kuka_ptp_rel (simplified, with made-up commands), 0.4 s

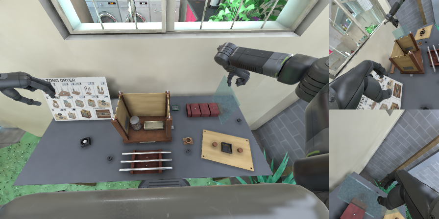R joints 93 39 -108 73 60 -100 123, 553 -404 266, 0 -13 -99, 1 -99 13, 26, tips 15 26 125, 23 67 126, 7 67 126, -10 40 66, -22 39 59. L joints 93 94 -87 94 132 -69 -61, 379 449 372, 12 -17 -98, -56 80 -20, 40, tips 15 -19 124, 24 -74 126, 6 -74 125, -10 -40 66, -22 -39 60. Torso joints 370. Base. Head -2 54. Camera 66 -1 713, 59 -2 -81, -3 -100 0

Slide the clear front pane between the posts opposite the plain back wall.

R: PTP_REL {A1 -0.38, A2 -0.23, A3 0.02, A4 -0.39, A5 -0.12, A6 0.28, A7 0.07}
R: GRIP(26.7)
